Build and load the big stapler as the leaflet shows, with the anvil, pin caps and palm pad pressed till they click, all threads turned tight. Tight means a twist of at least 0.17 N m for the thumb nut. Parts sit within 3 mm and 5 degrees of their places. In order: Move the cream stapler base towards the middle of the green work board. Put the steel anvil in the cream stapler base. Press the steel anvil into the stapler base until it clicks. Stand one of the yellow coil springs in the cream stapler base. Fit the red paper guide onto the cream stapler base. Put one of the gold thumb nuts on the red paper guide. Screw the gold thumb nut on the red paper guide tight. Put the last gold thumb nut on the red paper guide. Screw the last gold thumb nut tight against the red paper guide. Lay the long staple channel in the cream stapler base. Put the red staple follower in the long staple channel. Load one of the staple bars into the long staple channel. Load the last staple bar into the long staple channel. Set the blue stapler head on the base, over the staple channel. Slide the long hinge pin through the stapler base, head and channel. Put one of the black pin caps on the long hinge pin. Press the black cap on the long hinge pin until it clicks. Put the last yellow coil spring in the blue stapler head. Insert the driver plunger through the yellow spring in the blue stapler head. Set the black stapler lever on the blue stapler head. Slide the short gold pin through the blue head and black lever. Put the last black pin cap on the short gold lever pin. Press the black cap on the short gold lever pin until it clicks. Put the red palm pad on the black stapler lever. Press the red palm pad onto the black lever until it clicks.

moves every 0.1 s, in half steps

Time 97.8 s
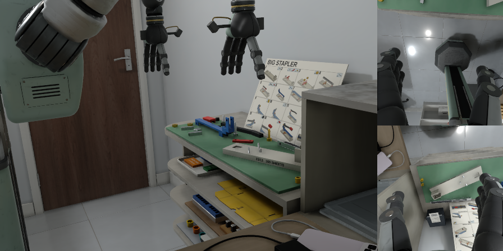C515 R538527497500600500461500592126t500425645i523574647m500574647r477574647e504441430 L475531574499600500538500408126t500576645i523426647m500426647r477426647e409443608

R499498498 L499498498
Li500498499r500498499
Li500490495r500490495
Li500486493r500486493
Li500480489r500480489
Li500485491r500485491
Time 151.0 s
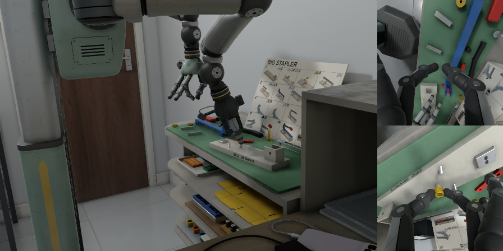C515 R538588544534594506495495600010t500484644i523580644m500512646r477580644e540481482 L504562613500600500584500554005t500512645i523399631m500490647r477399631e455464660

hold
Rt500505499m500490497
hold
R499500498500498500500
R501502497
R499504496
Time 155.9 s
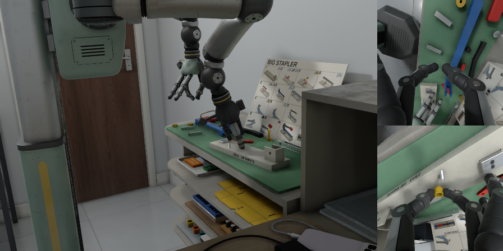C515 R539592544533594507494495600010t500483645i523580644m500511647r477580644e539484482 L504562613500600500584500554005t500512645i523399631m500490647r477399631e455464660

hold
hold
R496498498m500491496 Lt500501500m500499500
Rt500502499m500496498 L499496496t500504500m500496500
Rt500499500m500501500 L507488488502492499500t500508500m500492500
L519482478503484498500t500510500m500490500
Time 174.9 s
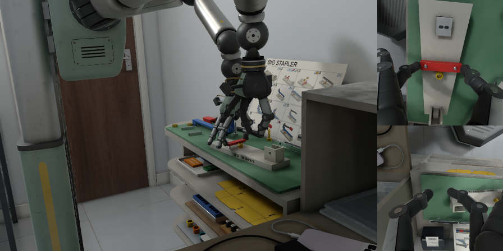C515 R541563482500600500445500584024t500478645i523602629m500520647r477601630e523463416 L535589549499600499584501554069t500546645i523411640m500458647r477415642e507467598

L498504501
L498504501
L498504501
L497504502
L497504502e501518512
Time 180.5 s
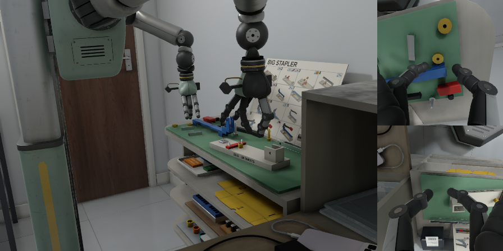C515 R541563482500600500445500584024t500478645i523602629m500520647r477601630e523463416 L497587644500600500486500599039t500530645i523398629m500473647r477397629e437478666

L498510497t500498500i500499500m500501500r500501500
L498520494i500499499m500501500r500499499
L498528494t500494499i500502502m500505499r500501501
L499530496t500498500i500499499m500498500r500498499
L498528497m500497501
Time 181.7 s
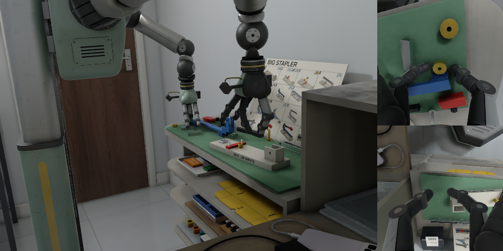C515 R541563482500600500445500584024t500478645i523602629m500520647r477601630e523463416 L497596643500600500486500599034t500527645i523398629m500475647r477397629e441482666

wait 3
L499500498
L499502498
hold
L497502499
hold
Lm500498500
Lt500499500m500501500
L497498499t500496500m500505500
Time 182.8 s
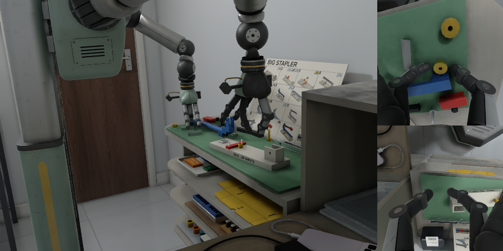C515 R541563482500600500445500584024t500478645i523602629m500520647r477601630e523463416 L498596643500600500486500599033t500527645i523398629m500475646r477397629e441482666

L497496499t500492500m500508500
Lt500489500m500511500
Lt500498500m500503500
Lt500496499i500503503m500507498r500502502
Lt500494497i500506505m500512495r500506505
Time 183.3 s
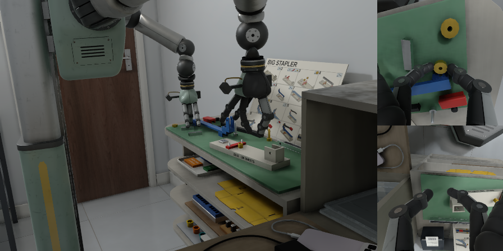C515 R541563482500600500445500584024t500478645i523602629m500520647r477601630e523463416 L498596643500600500486500599020t500521645i523399630m500483646r477398630e441482666

Lt500493497i500506505r500508506
Lt500491497i500506505m500512495r500507506
Li500506505m500512496r500506505
Li500507505r500507504
Li500507505
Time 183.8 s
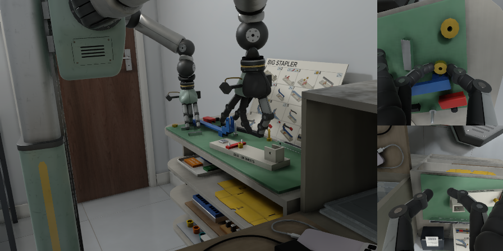C515 R541563482500600500445500584024t500478645i523602629m500520647r477601630e523463416 L498596643500600500486500599019t500520644i523407637m500483646r477408638e441482666

hold
R500498500500498500500t500499500 L500494500i500505503
R504494507500492500500t500496500m500504500 L500476500
R510492515500482500500t500492500m500507500 L497456495500498500500
R518500524500464500500t500490499m500510499 L492442477500490500500i500503501
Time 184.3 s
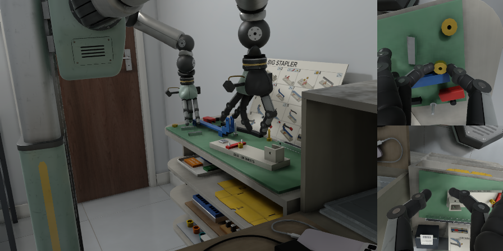C515 R543562484500600500437500578033t500474645i523602629m500525647r477601630e524462418 L497590642500600500485500599019t500519644i523415642m500483646r477416643e439480666

R524512532500450500500 L487440451500482500500
R527518537500440500500t500495500 L486452418500474500500i500503502
R527518537499434498500e529498555 L486468392500468500500i500505502
R528518534500430500500e525494553 L497480380500464500500
R527518533500430500500t500499500e522496548 L511486380500460500500i500502501
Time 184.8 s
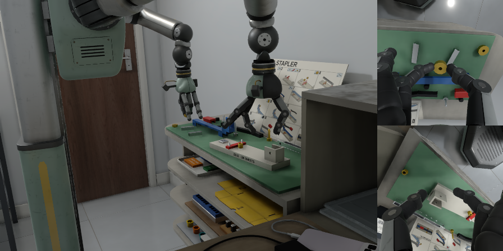C515 R550567494499600499404500529045t500468645i523602629m500531646r477601630e531462430 L496580617501600500458500591019t500519644i523421645m500483646r477416643e445478665

R525518534500430500500 L528494383498458501500i500501501
R525518534502430499500 L538496388498456501500
R526518536502430499500 L545498391498456501500e612506437
R526518536500432500500 L548498391500456500500e612504426
R524520537500440500500 L550498390499456498500i500499499e603504420
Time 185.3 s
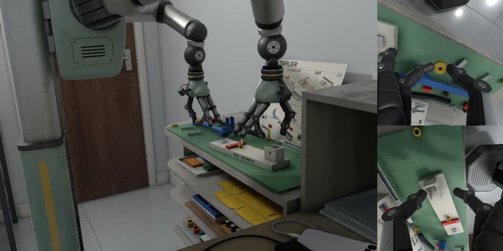C515 R558573504499600499406499465046t500467645i523602629m500531646r477601630e536462443 L508580587500600501426500567019t500519644i523422646m500483646r477416643e476479650

R523522535500450500500 L550498390499456498500e595490408
R514526522500468500500 L555498394499458498500e586490402
R508526512502484499500 L564496397499460498500i500501500e574500405
R502518503502494499500 L576498409499462498500e560512410
L589498424499464498500e549512415
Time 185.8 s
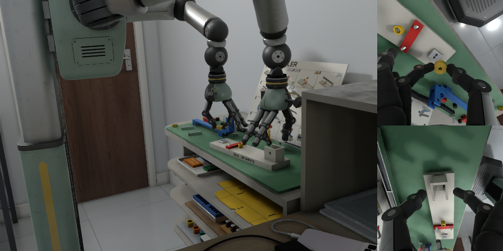C515 R561579509500600500416499446046t500467645i523602629m500531646r477601630e538465451 L526580561500600500406500535019t500519644i523422645m500483646r477416643e498478625

L587500440498472501500
L576502455499480498500
R496498501 L549514472499488498500
L524524489499494498500
L506516498
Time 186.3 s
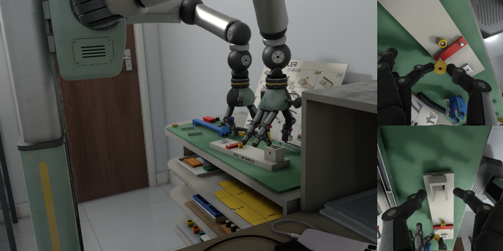C515 R561579508500600500416500446046t500467645i523602629m500531646r477601630e538465451 L541583552500600500402500521019t500519644i523422645m500483646r477416643e505482609

L498504501
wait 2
L498498501
hold
R497498502
R498496504 L498498504
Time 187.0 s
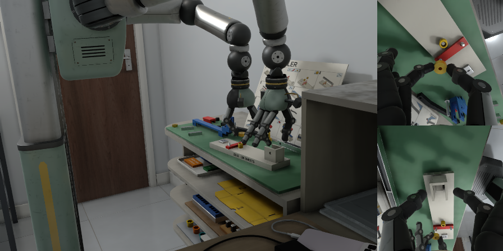C515 R561579509500600500415500447046t500467645i523602629m500531646r477601630e538465451 L541584552500600500402500521019t500519644i523422645m500483646r477416643e505483609

hold
hold
hold
R498508501
R501518502
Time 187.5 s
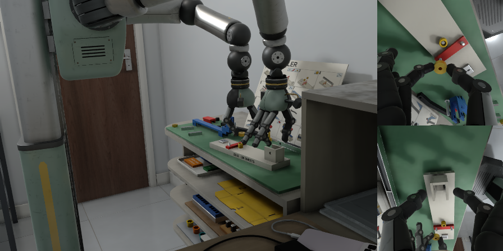C515 R561580509500600500415500447046t500467645i523602629m500531646r477601630e538465451 L541584552500600500402500521019t500519644i523422645m500483646r477416643e505483610

R501524502r500502498
R498526501
R497524499
R497518499
hold
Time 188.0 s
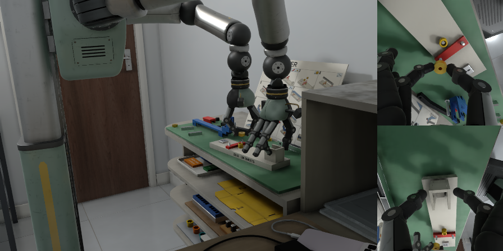C515 R561586509500600500416499446046t500467645i523602629m500531646r477601631e539470453 L541584552500600500402500521019t500519644i523422645m500483646r477416643e505483610

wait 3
Rt500502500m500499500r500502498
Rt500505500m500496500
hold
Rt500505500m500496500r500502498
Rt500505500m500496501
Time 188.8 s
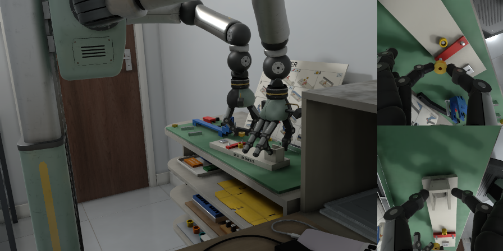C515 R562586509500600500416500447038t500471645i523602629m500527646r477600631e539470453 L541584552500600500402500521019t500519644i523422645m500483646r477416643e505483610

Rt500505500m500496501
Rt500501500m500499500
Rt500505498i500498502m500493497r500501499
Rt500510497i500494505m500485495r500498501
Rt500513496m500481494r500495504 L497502499
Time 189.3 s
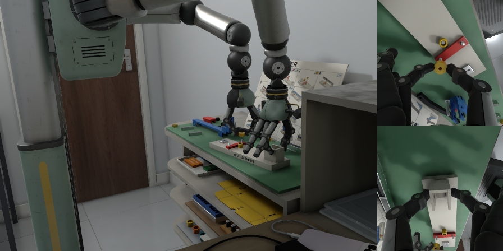C515 R562586509500600500415500447032t500475645i523601631m500524646r477598633e539470453 L541584552500600500402500521019t500519644i523422645m500483646r477416643e505483610

R497498502i500494505m500482494r500494505 L497506499
Rt500513496i500494505m500481494r500495503 L497508499501500497500
Ri500493505r500497502 L497506499
Ri500493505r500498502 L496504498
Rt500513496i500493504r500495503 L497504499
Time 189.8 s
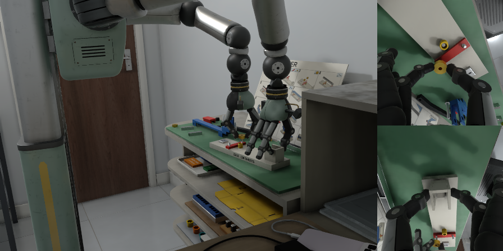C515 R561586509500600500415500447030t500475645i523590639m500523646r477591639e539470453 L541586552501600500402501521019t500519644i523422645m500483646r477416643e505484609

R498498501i500493504r500497502 L498504501
L498502501
Ri500494503r500504498 L498502501
L497504499
Ri500496502 L497504499
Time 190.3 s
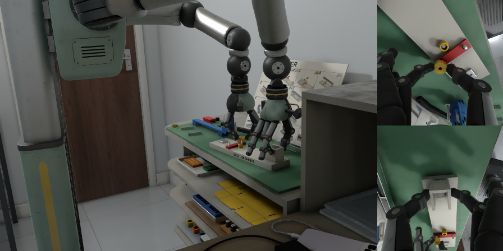C515 R562586509500600500416500446030t500475645i523581644m500523646r477588641e539470453 L541588552501600500402501521019t500519644i523422645m500483646r477416643e505485609

Ri500496502 L498502501
Rr500499500 L498502501
L498502501
Rr500498501
Rr500495502
hold
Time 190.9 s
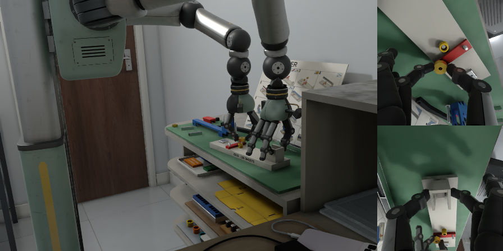C515 R562586509500600500416500447030t500475645i523578645m500523646r477586641e539470453 L541588552501600500402501522019t500520644i523422645m500483646r477416643e505486609

Rr500495502
Rr500495502 Lt500491497m500515494
L496500501500502500500t500490497m500517493
hold
hold
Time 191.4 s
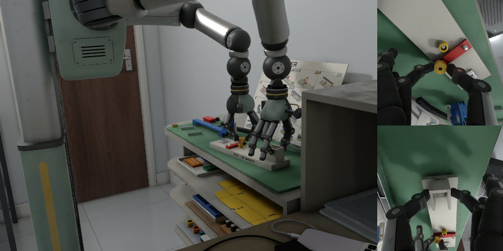C515 R562586509500600500415500447030t500475645i523578645m500523646r477578644e539470453 L541588552501600500403501522018t500519644i523422645m500483646r477416643e505486609

L498498501500504500500
L498498501500516500500
L498500501502536499500e505486489
L498500501502568499500
L498498501503596501500
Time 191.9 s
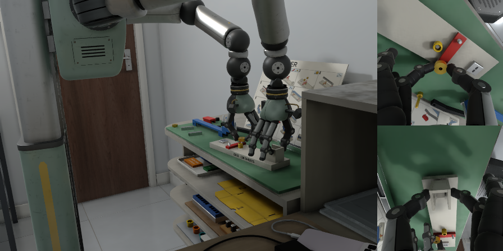C515 R561586509500600500415500447030t500475645i523578645m500523646r477578645e539470453 L541589552502600500418501557018t500520644i523423645m500484646r477416643e506483608

L498498501503610501500e509470484
L498500501500610500500
L498498501500610500500
L498498501503612501500e505466475
Re501498509 L500500500503614501500
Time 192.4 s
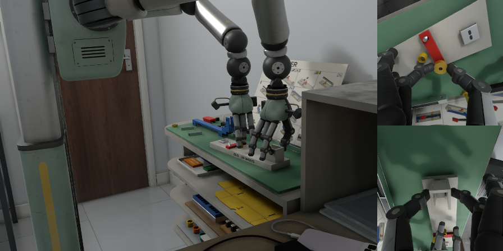C515 R562586509500600500415500447030t500476645i523578645m500523646r477578645e539470453 L541589552501600501508499600018t500520645i523422645m500484646r477416643e507474604

L500498500502612499500
L500498500502612499500
L498498501502612499500e502486484
L499498498503614501500e501490487
L499498498503614501500e502498492
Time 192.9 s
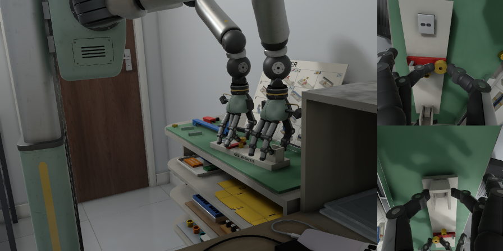C515 R562586509500600500415500447030t500476645i523578645m500524646r477578645e539469453 L541589552502600501585498553018t500520645i523423645m500484646r477416643e507467599

L499498498501612502500e501508502
L497498499500612500500e501510504
L496498498500614500500e501502497
L498498497502612499500e501502494
L498498497502610499500e502508499
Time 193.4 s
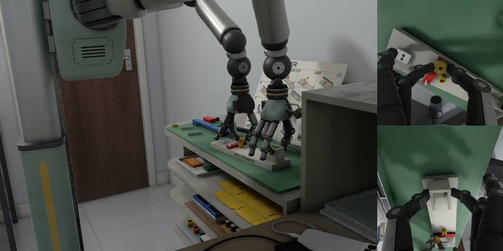C515 R562586509500600500415500447030t500476645i523578645m500524646r477578645e539469453 L541589552501600500588499452018t500520645i523423645m500484646r477416643e507467599

L496498498502610499500e501500494
L496500498503614501500e501502494
L496498498501614502500e502510499
L496498498501612502500e501508502
L496500498500610500500e501502497
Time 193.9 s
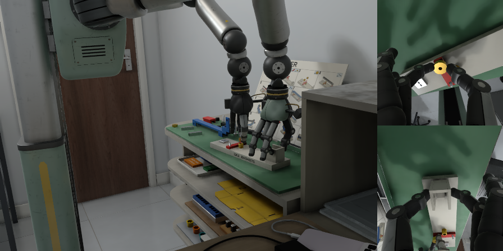C515 R562586509500600500415500447030t500476645i523578645m500524646r477578645e539469453 L541589552501600501502501400018t500519645i523423645m500483646r477416643e507468599

L496498498502612499500e501502497
L496498498502610499500e501500494
L496500498501596502500
L496498498501576502500
L497498499500544500500
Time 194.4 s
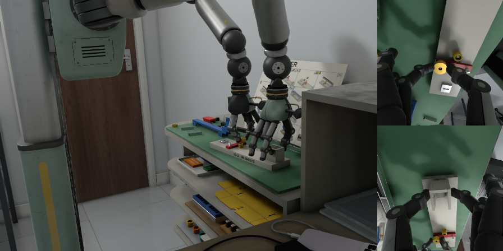C515 R562586509500600500415500447030t500476645i523578645m500524646r477578645e539469453 L541589552501600500422501437018t500519645i523423645m500483646r477416643e507465597

hold
hold
hold
Lt500495498m500509497r500497498
L497498499500498500500t500499500m500501500r500499500
Lt500501500m500499500
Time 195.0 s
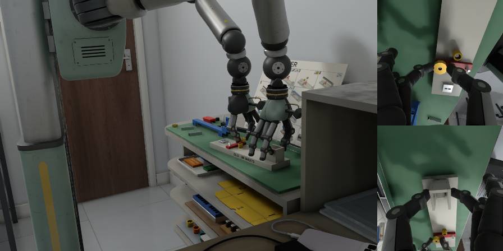C515 R562586509500600500415500447030t500476645i523578645m500524646r477578645e539469453 L541589552501600500419501442020t500520645i523423645m500482647r477417644e507464597

L497498499500496500500
L497494499500482500500t500501500m500500499
L497490502499464498500t500502500i500498499m500499500
L497490502499434498500t500504500i500495498m500497500r500497498
L497496502498404501500t500503500m500497500
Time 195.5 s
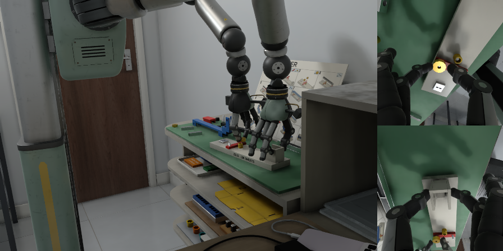C515 R562586509500600500415500447030t500476645i523578645m500524646r477578645e539469453 L541587552502600500438501422024t500522645i523421644m500480646r477415643e507466599

L498498501497390499500i500491496r500493496
L497500502499388498500t500501500i500486492r500489492
L497498502497388499500t500501500i500487492r500490493
L498498501497388499500i500491493r500491493
L499498503500388500500i500495496r500493494
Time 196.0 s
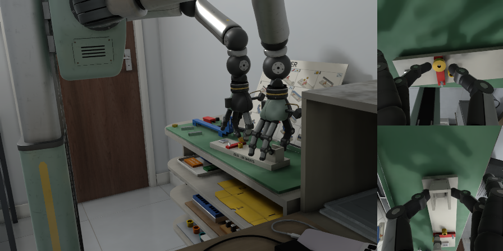C515 R562586509500600500415500447030t500476645i523578645m500524646r477578645e539469453 L541587552502600500546499411029t500524645i523405635m500477646r477402633e506476606

L497500502498390501500i500496497r500495496
L497500499497390499500e498528508
L497500499499388498500
L498498501499388498500i500495496r500498498
L497498502497388499500
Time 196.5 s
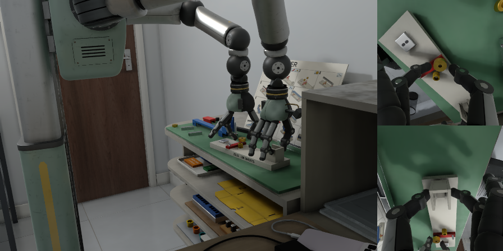C515 R562586509500600500415500447030t500476645i523578645m500524646r477578645e539469453 L541587552502600500600498495029t500524645i523399631m500477646r477398630e505484609

L498498501497390499500e496524505
L497498499498388501500i500498498e499508498
L497498499498388501500e503504493
L497498499499386498500i500498498e501502497
L497498499499388498500i500497497e501504497
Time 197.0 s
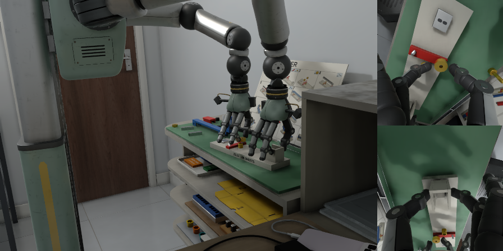C515 R562586509500600500415500447030t500476645i523578645m500524646r477578645e539469453 L541587552501600500562499578029t500524645i523400631m500477646r477397629e505487609

L498498501497390499500i500497497e502500496
L498500501497390499500e502502496
L498498501497386499500e500500500
L497498499497388499500e500504500
L498498501497390499500e502502496
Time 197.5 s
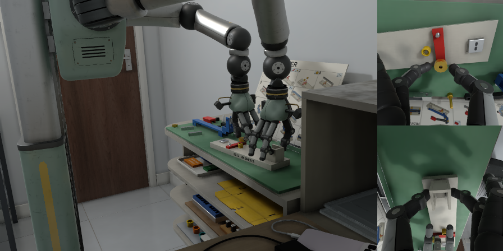C515 R562586509500600500415500447030t500476645i523578645m500524646r477578645e539469453 L541587552501600500454501589029t500524645i523400631m500477646r477397629e505487610

L497498502497390499500e500504500
L498498501499390498500e501500497
L496500501498388501500
L497498499498396501500e497522499
L497502502500422500500
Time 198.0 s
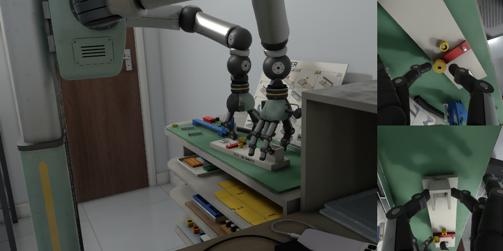C515 R562586509500600500415499447030t500476645i523578645m500524646r477578645e539469453 L541587552501600500401501510029t500524645i523400631m500477646r477397629e504490610

L497504502499450498500
L497504499499476498500
L498500501500492500500
hold
hold
Lt500498500i500498498m500501500
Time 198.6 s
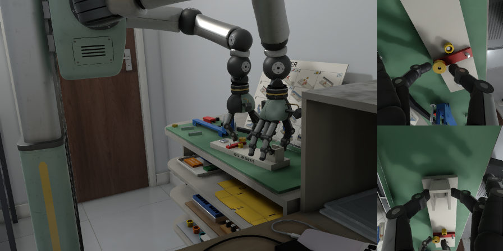C515 R562586509500600500415500447030t500476645i523578645m500524646r477578645e539469453 L541588552501600500400501494029t500524645i523400631m500477646r477397629e504492610

L498498501500502500500t500495500m500505500
hold
L498498501500504500500t500495500m500505500
L497498499500516500500t500497499m500504499r500501501
L497498499500536500500t500494498i500500499m500510496r500505504
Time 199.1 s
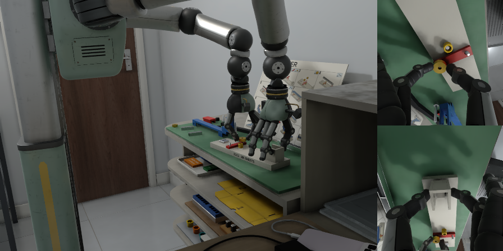C515 R562586509500600500415500447030t500476645i523578645m500524646r477578645e539469453 L541588552501600500400501503020t500519645i523400632m500481647r477398629e504491610

L497498499502568499500t500490496i500503503m500516493r500506505e506476494
L498498501502596499500t500490496i500506504m500516493r500506505
L498498501502608499500t500489496i500506504m500517494r500506505
L499498498501612502500i500506504r500506505
L497498499501614502500i500507504m500516494r500507505e506468487
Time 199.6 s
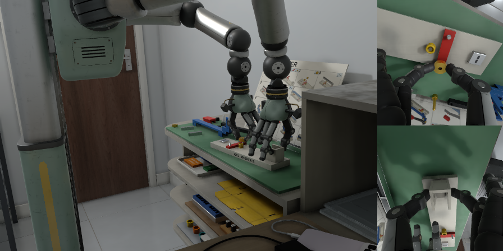C515 R562586509500600500415500447030t500476645i523578645m500524646r477578645e539469453 L541588552501600500434500575018t500519644i523408638m500483646r477406636e505485608

L500498500502612499500i500507504r500507504
L499498498502612499500i500507504r500504503
L499498498503612501500i500507504r500505503e508466483
L499498498501612502500i500507504r500505503
L499498498500612500500r500502501
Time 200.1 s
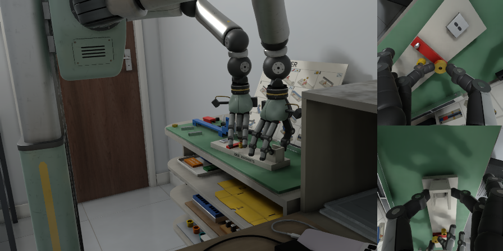C515 R562586509500600500415499447030t500476645i523578645m500524646r477578645e539469453 L541588552501600501532499595018t500519644i523419644m500484646r477415642e507476605

L499498498500612500500r500502501e503464479
L499498498502612499500
L498496497502612499500
L498498497502612499500e503488486
L498498497502612499500r500502501
